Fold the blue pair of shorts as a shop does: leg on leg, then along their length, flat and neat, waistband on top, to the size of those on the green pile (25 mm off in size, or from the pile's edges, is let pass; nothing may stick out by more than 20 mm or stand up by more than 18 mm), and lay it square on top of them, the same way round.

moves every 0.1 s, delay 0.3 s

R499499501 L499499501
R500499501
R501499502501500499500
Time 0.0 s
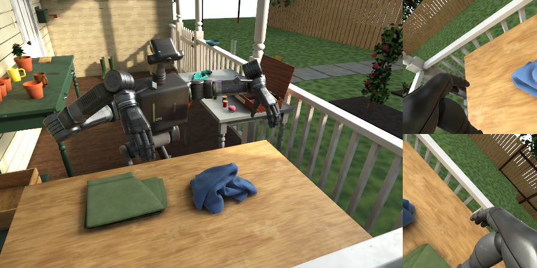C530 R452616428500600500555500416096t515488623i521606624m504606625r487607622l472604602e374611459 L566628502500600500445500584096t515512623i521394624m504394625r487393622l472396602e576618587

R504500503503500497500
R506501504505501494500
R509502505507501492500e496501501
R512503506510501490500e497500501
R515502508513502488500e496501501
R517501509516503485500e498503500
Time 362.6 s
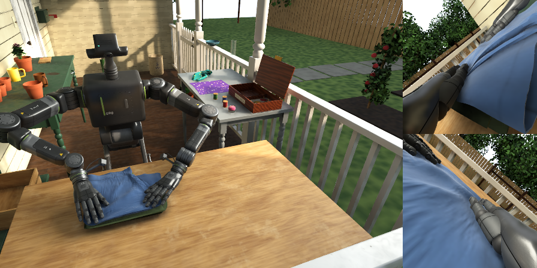C530 R397693431520594471549465420031t556603574i527644595m504654601r482645597l460623585e306624479 L457695447476588458542548577029t552395574i527356597m505346602r483356597l461377585e510649553

Lm500500499r499501502
Ri498489511r501494506 Lt499503504i500507508
Rm501490510 Lm500502500
Rt499499501 Lt498502504i500508509m500501501
Ri498489511 Lt499502505
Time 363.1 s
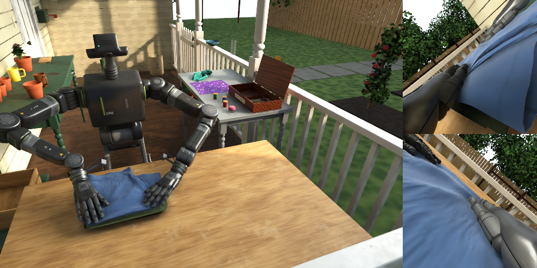C530 R397693431520594471549465420030t556604575i527644596m504654601r482645597l460623585e306624479 L456695447476588459542548577029t551395574i527356596m505346601r482356597l461377585e510649553

Rm501490510
Rt499500501 Lt498502504r500500501
R497518503 L502517500t499503504
R497513502r501495506 L502512500
R497506502508500506500 L502505501506500496500t499502504i501508508r501501500
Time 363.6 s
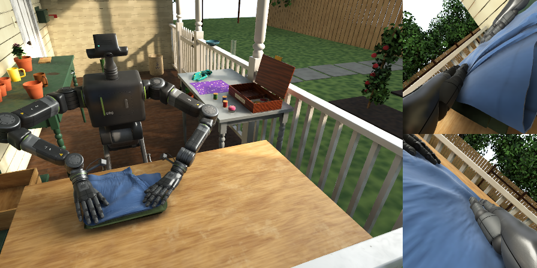C530 R397693431520593471549465420030t556603574i527644596m504654601r482644597l460623585e306624479 L456695447476588458542548577028t551395574i526356597m504346601r482355598l461377585e510649554

R497495502508500506500i498489511m501490510 L502494501507500495500t499502504r501501501
R497485501508500506500r501496504 L501483501507499494500
R497475502507499505500r501498502e505465502 L500473501507498495500r500500499
R497468503506497505500i497495504m500496503r501500500 L498466502507496495500t500499499i499503504
R497463503506496505500t500501499i498499501m499501500r499504496 L496462503508495496500t503498497i499498499
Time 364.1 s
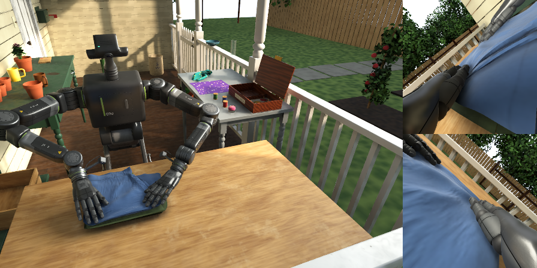C530 R397691431517595475551470419026t555603575i527640601m505650606r483641601l460623585e306621479 L457693447479590463544543579029t552397577i528359599m505346601r483356598l461377585e510646553

R497465504507494505500i500505496m499507494r499504495e499474506 L494465504509494496500t504499497i499494494
R497466503507494505500i502508493m499508492 L493466505510494496500t504500498i500494493e497475487
R497468504507494505500t501500500i502507493 L491467506510493496500t502500499i500497496
R496466505507494505500t499500500i501504495m500503496 L490465508510493496500i500498498r500500501
R495468507507494505500t499500500i501503496r500501500 L490467510510494496500i500499499
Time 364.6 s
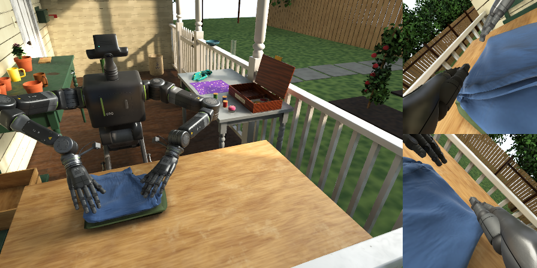C530 R395673432509599488559485421025t555604574i525638603m504650606r483644598l460623585e305602482 L456675449490597476539526588029t554396575i527358599m505347602r483356597l461377585e511633549

R495468508507493505500t497501500 L489466511510494496500t501500500
R494469509507493505500t499500500 L488467512510493496500
R494472509506494505500r500500499 L488469512510494497500t499500500e489474486
R494474509505495504500r500499500 L489471512509494497500t497499500r500500499e490475489
R496481508505496504500r500500499 L492478510507496498500e491481491
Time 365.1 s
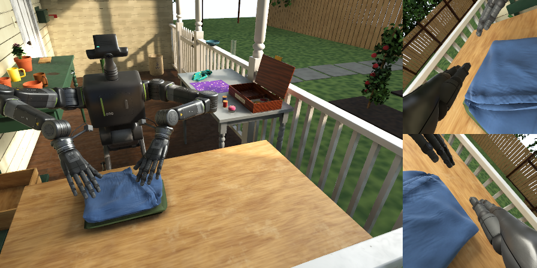C530 R392656436501600500569499427029t554605574i527644597m504653602r483645597l460623585e304593486 L451658454499600493529507596030t557397574i527357597m505347602r483356598l461377585e507621543

R497486506503497503500t501500500 L494485508504497498500t499499500
R499493504502498501500 L497493504t501500500
hold
Rr500500501 L500500501501500500500t499500500
Lt500500499r500500501
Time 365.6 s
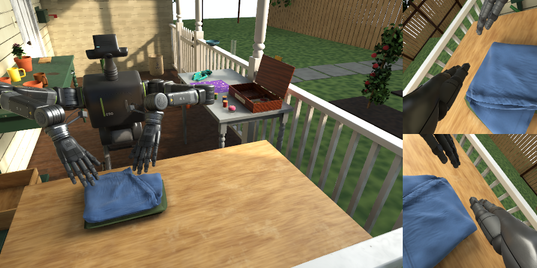C530 R390647439496600507573508433030t556604574i527644597m504653602r483645597l460623585e304591487 L448647459503600503522497598029t555396574i527356597m505347602r483356597l461377585e504612539

Lt501500500
Lt501500500
hold
R500500501r500500499 L500500501
Lt501501500r500500499
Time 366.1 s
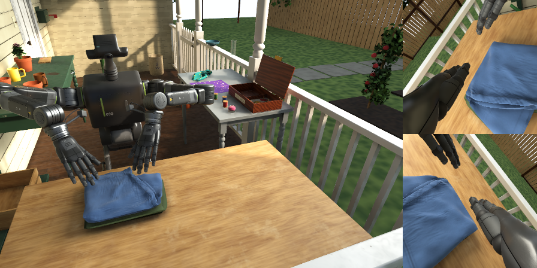C530 R390647439496600507573508433030t556604574i527644597m504653602r483645598l460623585e304591487 L448648459503600504522496598030t556396574i527356597m505347602r483356598l461377585e504612539

R500500501r500500499
Lt499500500
R500500501 Lt499500500
hold
R498500499499499500500
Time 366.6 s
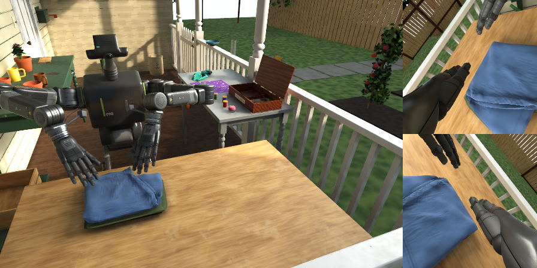C530 R390647439496600507573508433030t556604574i527644597m504653602r483645597l460623585e304591487 L448648459503600504522496598030t556396574i527356597m505347602r483356597l461377585e504612539

R495501495499497499500 Lr500500501
R491503490499494498500 L500500501
R487506486499491496500
R485509484498488495500e488518498
R484511483498487495500 L500499501
R485513484498487495500 Lr500500499
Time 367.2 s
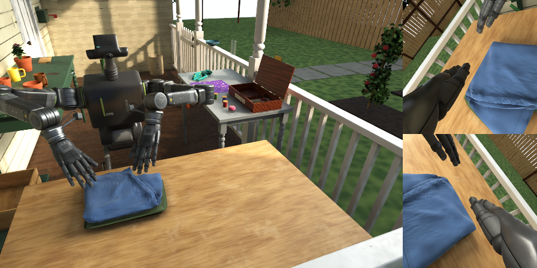C530 R387649435498600506579505439030t556604574i527644597m504653602r483645597l460623585e301595487 L448648459503600504522496598030t555396574i527356597m505347602r483355598l461377585e504612539

R486516486498487496500
R488517487498487496500
R489518488498487495500
R490520490498487495500
R491521491498487495500 Lr500500501
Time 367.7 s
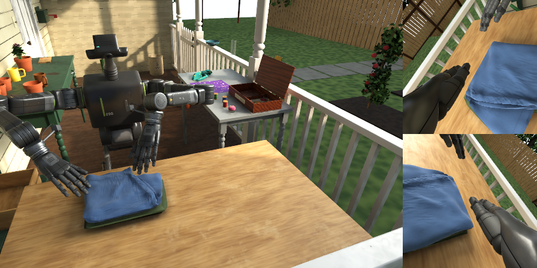C530 R380656428505600503590497457030t556604574i527644597m504653602r483645597l460623585e297604486 L448648459503600504522496598030t555396574i527356597m505347602r483356597l461377585e504612539

R493522493498487495500
R494523495498487495500
R496524497498487496500
R497524498498488496500e509518495
R499525499498491497500e509515495 Lr500500499
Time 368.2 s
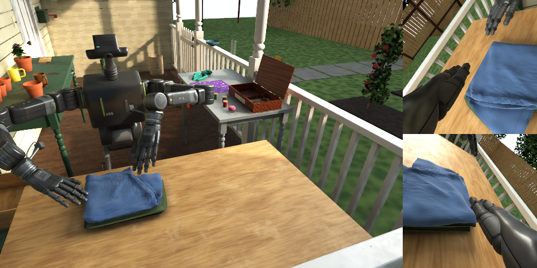C530 R376668422514599502597486481030t556604574i527644597m504653602r483645597l460623585e296619483 L448648459503600504522496598030t555396574i527356597m505347602r483355598l461377585e504612539

R500526500
R500524501
R500518502
R500510502
hold
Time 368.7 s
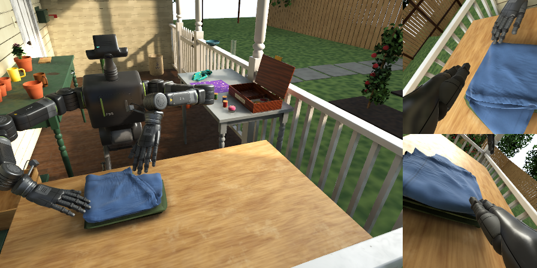C530 R375681421518598501598482494030t556604574i527644597m504653602r483645597l460623585e299626482 L448648459503600504522496598030t555396574i527356597m505347602r483356597l461377585e504612539

R501499501
hold
Lr500500501
R500499501
Rm500500501
hold
